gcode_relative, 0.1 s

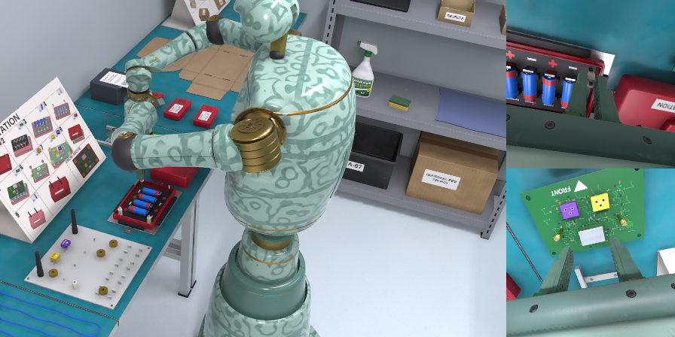R 500 -259 65, 1 0 -100, 13 99 0, 48. L 418 -46 53, 0 0 -100, -12 -99 0, 11. Base. Camera -62 1337 1226, 8 -79 -61, -98 -18 10

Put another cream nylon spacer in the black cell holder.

T2 G91 G1 X-0.5 Y0.5 Z-6.8 A0.0 B0.0 C0.0 S0.0
